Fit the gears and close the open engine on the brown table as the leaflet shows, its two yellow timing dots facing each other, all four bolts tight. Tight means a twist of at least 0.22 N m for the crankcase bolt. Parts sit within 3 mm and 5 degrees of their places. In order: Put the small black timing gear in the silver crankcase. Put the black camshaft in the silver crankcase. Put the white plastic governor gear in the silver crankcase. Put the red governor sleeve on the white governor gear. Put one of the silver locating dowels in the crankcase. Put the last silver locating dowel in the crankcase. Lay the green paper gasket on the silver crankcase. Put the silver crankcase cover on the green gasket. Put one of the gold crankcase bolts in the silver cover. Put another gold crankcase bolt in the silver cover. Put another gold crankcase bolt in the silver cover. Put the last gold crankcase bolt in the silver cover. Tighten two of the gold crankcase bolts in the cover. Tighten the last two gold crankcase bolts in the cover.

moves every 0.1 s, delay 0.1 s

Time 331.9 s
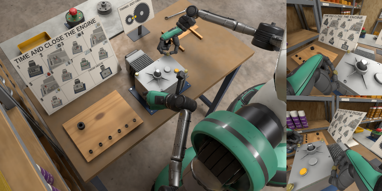C560 R532728438500582442400500500003t518534607i518560608m507543574r490540566l479539559e626680422 L516730384500582558600500500003t517467606i518440609m506456574r490460566l479461560e530709273

R500501500500499500500t500503500 Lt501494497i501508495m500500498r500500499l500500498
Rt500501500 Lt502485493i503514491m500500497r500500497l500500497
Rt500502498i501495498r500500499l500500499 Lt502482490i504518488m500500497l501500497
Rm500500498r500501498 Lt502484491m500500497r500500497l501499497
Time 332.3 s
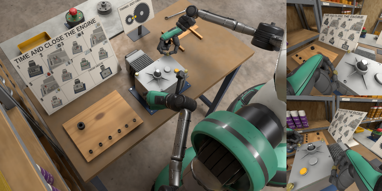C560 R532729438500582442400500499003t518535607i518562608m507543574r490540566l479539559e625680422 L516730384500582558600500501003t518466605i518441609m506456572r490460564l479461558e530709273

R501501500500510500500l500500498 L500500500500509500500t502483491i504520487m500500497r500500497
R503501500501524500500t500503499i501495498m500500498r500501498 L499501500500524500500m500500497l500500498
R504501500501534500500t500504499m500500498r500500498l501500498 L498501501500534500500i504520486m500500497r500500497l500500498
R504501499500537500500t500505498i500495498 L499501502499538500500m500500497l500500498e450463478
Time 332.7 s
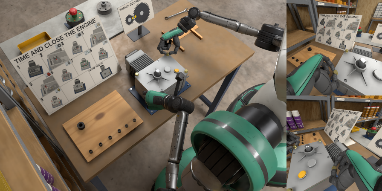C560 R532729438492582443401500514002t518535605i519560607m507543572r490541564l478539557e632682422 L516730384508582557599500487002t518466606i519441609m506456569r490460561l479460555e525706269

R504501499499537500500m500501498 L499501502499538500500
R504501498499536500500t501506497i501493497r500500499l500501499e533503492 L500501502500537500500m500500497r500499498l500499498
R504502498500536500500e524514485 L501502502500536499500
R503502497500537500500t501507497i502492496m500500499r500501499e514523479 L502502502500537499500
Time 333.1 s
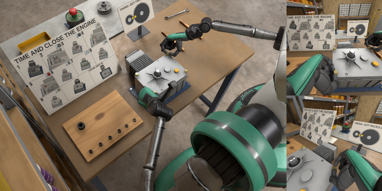C560 R532729438466582454420501560001t518536606i518560607m507544569r490541562l479540556e649682421 L516730384535582545579500439002t518466606i519441609m506456565r490460558l479460553e506690263

R502501497500537501500i502491496r500501499l500500499 L501502502500537499500m500499499r500499499l500499499
R502501497500536501500t500508497m500500499 L501502502500535500500
R501501497500535500500t500508496i501490495m500500499r499500499 L501502502500534500500
R501501497500536500500 L502502502500536500500r499499499
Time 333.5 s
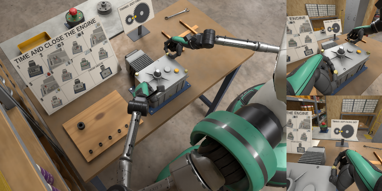C560 R532729438446582480465500594001t518536606i519560608m507544568r490542561l479540555e650695409 L516730385553582520535500406003t518466606i519441609m506455563r490458557l478459551e491675270

R500501497501538500500t501510495i502489494m500500499r500500499l500500499 L502502502500538500500
R500501497501538500500e464523473 L502502502500539500500
R500501497500538500500t501511494i502488493m500500498r500501499 L503502502500538500500
R499500498500538500500 L503501501500538500500
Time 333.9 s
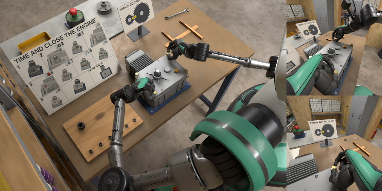C560 R532729439443582509515500599001t519536606i520559608m507544567r490541560l478540554e638705397 L516730385556582491485500401003t518466606i519441609m506455563r490458556l478458551e491680285

R499500498500533499500t500507496i500492496r500500499 L503501501500533500500t500489495i502513493
R499500498501520499500t500502499i501499499m500500501r500499500 L502501499500520500500t500498499i500503499
Rt501500500i501501500e490499499 L502501498t500501500i500499500
R500500499500501500500t501498500i501502500 Lt500502500i500498500
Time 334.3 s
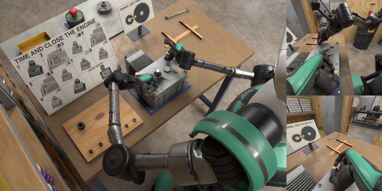C560 R532729439450582528549500587001t518535606i518559608m507544566r490542559l478540554e627707392 L516730385550582473451500413002t518466606i518441609m506455563r490458556l478458551e492681297

Rt500497500i500502500 Lt500504501i500497500
Rt500497501i501503500 Lt500504500i500497500
Rt500495501i500504500m500500502r500500502l500500502 Lt500504500i500494500m500501503r500501502l500501502
Rt499496500i499503500m500499505l500500503 Li500496499m500501507r500501504l500501503
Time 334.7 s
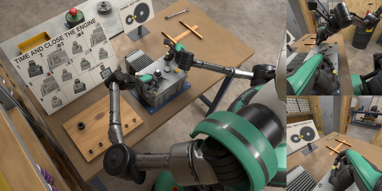C560 R532729439450582528550500587005t519533606i519562608m507544567r490541559l478540554e626707392 L516730384550582472450500413008t518469606i518438609m506455563r490458556l478458551e492681297

Rt499497500i498502500m500500505l500500503 Lt499502500m500501507r501503505l501503504
Rm499500504r500500502 Li499500499m500500506r500501506l501501505
Rm499500503l500500502 Lm500500504
Rr500500502 Lm500500503r500499503l500500503
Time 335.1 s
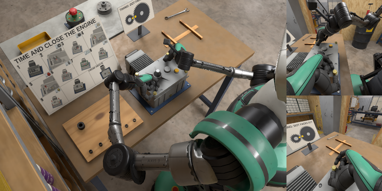C560 R532729439450582528550500587011t518529606i518565608m507544572r490541562l478540557e626707392 L516730384550582472450500413011t518472606i518434608m506457571r490460562l479461556e492681297

Rm500500501r500500502l501500501 Lr500500502
Rr500500502 Lr500500502l500500502
Rl501499501 Li500501500
R501500500500499500500r500499501
R501500501500488500500r500499501 L500500499500489500500
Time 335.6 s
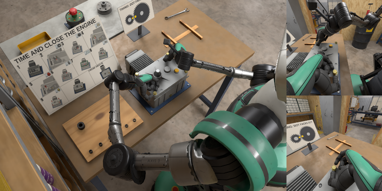C560 R532729439450582528550500587011t518529606i518566608m506543574r490541565l479539559e626707392 L516730384550582472450500413011t517472606i517434608m506457574r490460566l478461560e492681297

R501500502500474500500 L500500498499474500500
R502500502500465500500 L500501496499465500500
R503499501500463501500e544485525 L500500496500462500500
R502499502499463501500 L501500496501462500500
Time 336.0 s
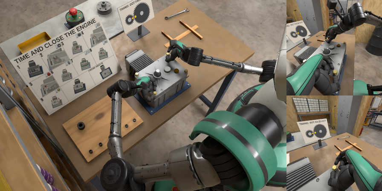C560 R532729439444582510516500599011t518529606i518566608m506543574r490540566l479539559e637705397 L516731384556582490483499401011t517472606i517434608m506457574r490460566l478461560e491680286

R501500503499462500500 L501500497501462500500
R500500503499463500500 L502500497500464499500e505493469
R501499503499464501500 L502500497500466499500
R501498503499464501500 L503499498500466499500e522521477
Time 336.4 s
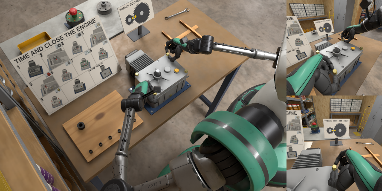C560 R532729438448582477460500592011t518529606i518566608m506543574r490540566l479539559e651693411 L517731384553582522539499408011t517472606i517434608m506457574r490460566l478461560e493676268

R501499504500464501500 L503500499501464500500
R500499504500463501500 L501501498500461500500
R499499504499463500500 L500500499500461501500
R498498504499463500500 L500500499500461501500
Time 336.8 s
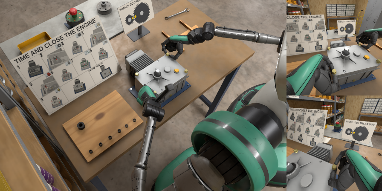C560 R532730438463582457424500565011t518529606i518566608m506543574r490540566l479539559e651684419 L517730384539582543575500434011t517472606i517434608m506457574r490460566l478461560e502686262

R497498502499462501500 L500501499500461501500
R497498501499462501500 L500501499499461500500
R497499500500462501500t500501500 L502501499499461500500
R498498500500471501500t499505500i500495500 L502501499499470500500t500495500i500505500
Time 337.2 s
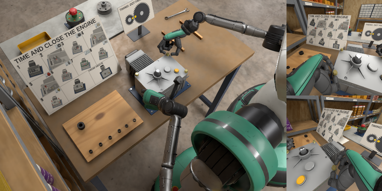C560 R532729438490582443402501519011t518529606i518566608m506543574r490540566l479539559e637682422 L516730384512581557598500480011t517472606i517434608m506457574r490460566l478461560e522703266

L502502499499485500500
Ri501495500 Li500505500
Ri501495500 L501501500499499500500i500505500
Ri500499500 Lt500499500i500505500
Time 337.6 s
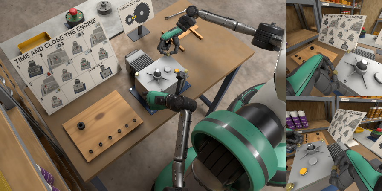C560 R532729438500582442400500500004t517533606i518562608m506543574r490540566l479539559e626680422 L516730384500582558600500500004t517467606i518440608m506457574r490460566l478461560e533709272

Rt501502500i500500499 Lt500498501i500501500
Rt501503500 Lt500501500i500501499
L501501500t501494496i502508495m500500499r500500498l501500499
R500500500t500502498i500495498 Lt502487492i503515491m500500497r500500497l501500497
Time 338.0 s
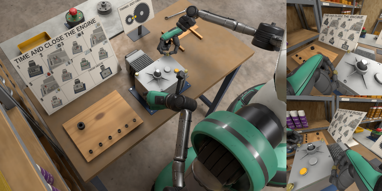C560 R532729438500582442400500500003t518535607i518562608m506544574r490540566l479539559e626680422 L516730384500582558600500500003t517467606i518440608m506457574r490460566l478461560e533710273

Rt501509494i502488494m500500497r500501498l500500498 Lt502483490i504519488r500500497
Rt502516490i504482490r500500497 Lm500500497r500500497l501500497
Rt502517490i504481489m500500497r500500497l501500497 Lt502482490i503520487m500500497r500500497
R501501500500509500500m500500497r500500497 L500501500500509500500m500500497r500500497l501500498
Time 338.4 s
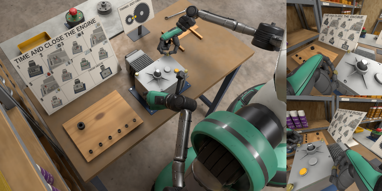C560 R532729438500582442400500500001t518536605i518560607m506544571r490540563l479539557e626680422 L516730384500582558600500500002t517466606i518441609m506457569r490460562l479461556e533710273

R502501500500523499500t502512493i503486492m500500497r500500497l501501497 L499501501500523500500m500500497r500500497l500500498e468483480
R504502500501533499500t502513492m500500497r500500497 L499501501500534500500
R504502499501537500500t502515491i503485491m500500497r500500497l500500498 L499502501499538500500m500500497r500499497l500500498
R504502499500537501500t502517490i503483489m500500497r500501497l500500498 L499502502499538500500
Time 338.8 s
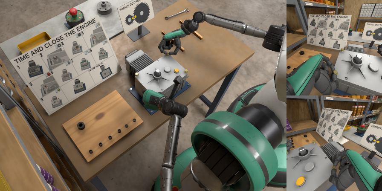C560 R532729438482582446405501532001t518536606i519560608m506544568r490540560l479540554e637682422 L516730384518582555595500468002t517465606i518441609m506457567r490460559l479461554e523704267

R504502498499537501500m500500497l500500498e534502493 L500502502500537500500
R503502498499536500500m500500497l500501498e523512486 L501502503500537499500i504519488m500499498r500499499l500499499
R503502497500536500500m500501498r499501499 L502502503499537499500
R502502497500536500500 L502502502499537499500
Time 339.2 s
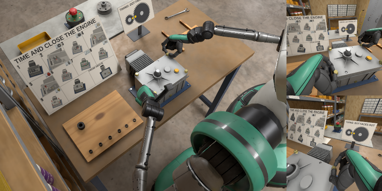C560 R532729438458582462433500574001t519536606i518560607m506544564r490541557l479540552e651684419 L516730384543582538566500425002t518465606i518441608m506456564r490459557l479460552e504688262

R502502497500536501500 L502502502500535499500m500499499r499499499l500499499
R501502497500536501500r500501499l500501499 L502502502500535500500
R501502497500536500500 L502502502500536500500
R501501497500537500500 L503502502500538500500
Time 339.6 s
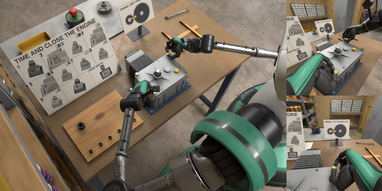C560 R532729439443582490483500598001t519536606i518560607m506545563r490542556l478541551e648698406 L515730385556582509517499402002t517465606i518442608m506455562r490458556l478459551e492677273

R500501497500538500500e464523474 L503502502500538500500
R500501497500538500500 L504502502500538500500
R499501498500538500500 L504501501500539499500
R499501498501533499500t500511494i502489494 L504501500500534499500t501490494i502512494
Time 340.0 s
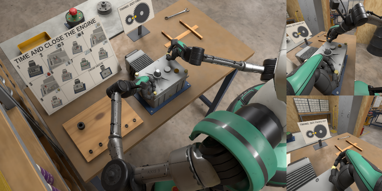C560 R532729439444582516528500596001t519536606i518559607m506545563r490542556l478542551e638704398 L515730385555582484472500404001t518465606i518442608m506455562r490458556l478459551e492681285

R499501499501520499500t500502499i500498499 L504501499500520500500t500498499i500502499
Rt500499500i500501500 Lt500501500i500499500
Rt501498500i500502500 Lt500502500i500498500
Rt500498500i499503500 Lt501504501i500498500
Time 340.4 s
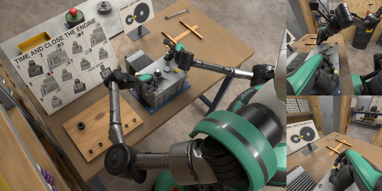C560 R532729439450582529550500587002t519535606i518560607m506545563r490542556l478542551e627707392 L516730385550582472450500413002t517465605i518441608m506455562r490458556l478459551e493682297

R500500500t500497501i500503500 Lt501504502i500498500
Rt499495500i499504500m500499503r500499502l500499502 Lt500505501i499494500m500501503r500501502l500501501
Rt499496500m500500506r500499504l500499503 Li499494500m500502507r500501504l500501503
Rt499497500m500500506r500497505l501498506 Li499497500m500502507l501503504
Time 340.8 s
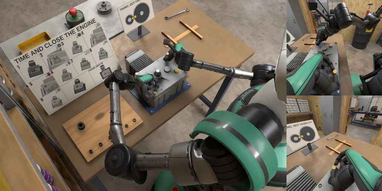C560 R532729439450582529550500587010t518530606i518565607m506544566r490541558l478541552e626707392 L516730384550582471450500413010t518471607i517435607m506456566r490459558l478460552e493682297

Rm500500506r500499506l500500504 Lm500500507r500501506l501501505
R501500500500494500500t499499500m500499505l500500502 L500499500500495500500m500500505
R501500501499481500500r500501503l500500502e526496513 L500500499500481500500r500501505l500499503
R502500502499469500500m500500502r500500502 L499500497500469500500m500500502r500500502l500500502
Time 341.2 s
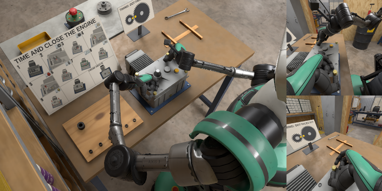C560 R532729439449582526545500589011t518528606i517566608m506543573r490540564l478540556e627707392 L516730385551582474455500411011t518472607i517434608m506457573r490460564l478461557e492682296

R502499502500464501500r500500502 L500500495500463500500r500500502
R502499501500462501500l501500501e543482525 L501500496500462500500l501500501
R502500502499462500500 L501500496500462500500
R501499503499462500500l500500501 L501500497500463500500
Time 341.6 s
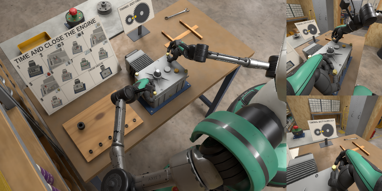C560 R532729438443582499497500600011t517528606i517566608m506543574r490540566l479540558e643702401 L516731384557582502504499400011t518472607i517434608m506457574r490460566l479461559e492680278

R500500503499464501500l500499501 L502500497500465500500e508499471
R500499503499465501500 L503500498500466499500
R500499503499465501500 L502500498500465499500
R500498503499465501500 L502500499501464500500
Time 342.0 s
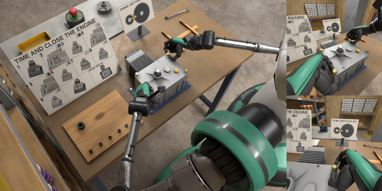C560 R532730438451582471449501586011t517528606i517566608m506543574r490540566l478539559e652692412 L517731384550582528550499413011t518472607i517434608m506457574r490460566l479461559e495679266

R500499504500464501500 L501500499500463501500
R499499504500463500500 L501500499500462501500
R498498504500463500500 L500500499500461500500
R497498502499462501500 L501501499500461500500
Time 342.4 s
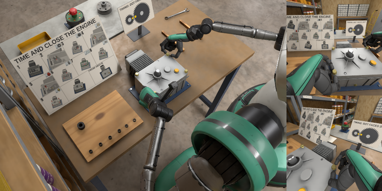C560 R532730438472582451414501551011t517528606i517566608m506543574r490540566l478539559e648682421 L517730384530582549586500448011t518472607i517434608m506457574r490460566l479461559e508692262

R497498501499462501500 L501502499499461500500
R497498500499464501500t500502500i500497500 L502502499499464500500t500497499i500503500
R498498499500477500500t500505500i500495500 L502501499499476500500t500495499i501505500
R499499499500490500500
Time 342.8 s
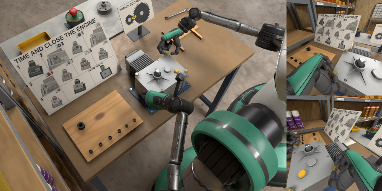C560 R532729438498581442400500503009t517529606i518564608m506543574r490540566l478539559e629681422 L517730384503581559600499496009t518470606i518436608m506457574r490460566l479461559e529707270

Ri500495500 Li501505500
Ri500499500 L500501500499499500500i500505500
Rt500501500 Lt500499500i500505500
Rt500502500i500500499 Lt500500501i500501500
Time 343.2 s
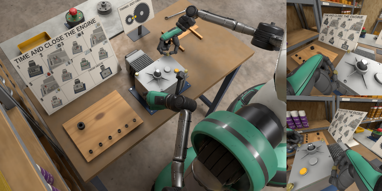C560 R532729438500582442400500499004t517533606i518561608m506543574r490540566l478539559e625680422 L516730384500582558600500500003t517467606i518441608m506457574r490460566l479461559e532709273

Rt500503500 Lt501495497i502506496m500500499r500500498l500500499
Rt500503500 L501501500t502488493i503513491m500500497r500500497l500500497
Rt501502498i501496498 Lt502483490i504518488r500500497
Rt501509495i502489495m500500498r500500497l500501498 Lm500500497r500500497l501500497
Rt502515490i503483490m500500497l501500497 Lt502482490i503520487m500500497r500500497
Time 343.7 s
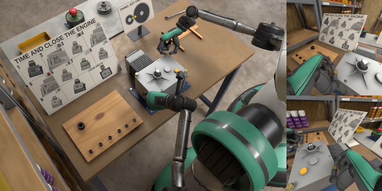C560 R532729438500582442400500499003t518535606i518562608m506543574r490540566l478539559e625680422 L516731384500582558600500500002t517466605i518441608m506457571r490460563l479461557e533709273

R501500500500503500500t502517489i504482489m500500497r500500497l501501497 L501501500500503500500m500500497r500500497l501499498
R502501500501515500500t502516491i502484491m500500497r500500497l501501498 L500501500500515500500m500500497r500500497l500499498e478489487
R502501500501528500500i501483490m500500497r500500497l501501498 L499501501500528500500m500500497l500500498
R504502501500536500500m500500497r500500497l500500498 L499502502499536500500t502484491m500500497r500499497l500500498
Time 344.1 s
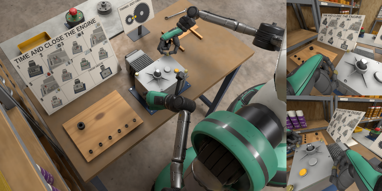C560 R532729438493582443401500512001t518536606i518560607m506544570r490540562l479540556e634682422 L516730384507582557599500488001t518465605i518441609m506457567r490460560l479460554e525705268

R504502500500538500500t502517489m500500497r500500497l500500498 L499502502499538500500
R504503499500537500500 L500502502500538500500m500499497r500499498l500499499e450459487
R503503498499536500500m500500497r500501497l500501498e529504491 L501502503500537499500
R503503497499536500500 L501502502499537499500
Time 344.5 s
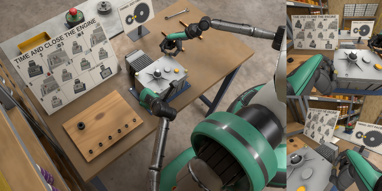C560 R532729438466582455420500559001t518536606i519560607m506544566r490540559l479540553e650682421 L516730384534582546580500440001t518464605i518441609m506456564r490459557l478459552e505690262

R503503497500536500500e510525478 L502502502499537499500m500499499r500499499l500499499
R502503497500536500500m500501498r499501499l500501499 L502502502500536500500
R502502497500536500500 L502503502500535500500
R501502497500536500500 L502503502500535500500i504520486r499498499
